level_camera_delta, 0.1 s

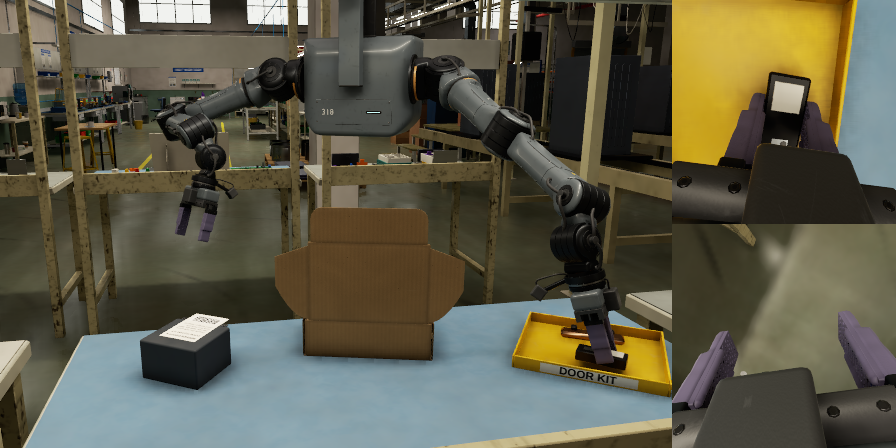R -382 382 1508, -23 94 -26, -74 0 67, 94. L 492 476 991, 26 94 -22, -54 -5 -84, 34. Base. Camera 513, 0 23 97, 100 0 0

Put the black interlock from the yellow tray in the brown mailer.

R500500500 L489477508501504500494 B500500500
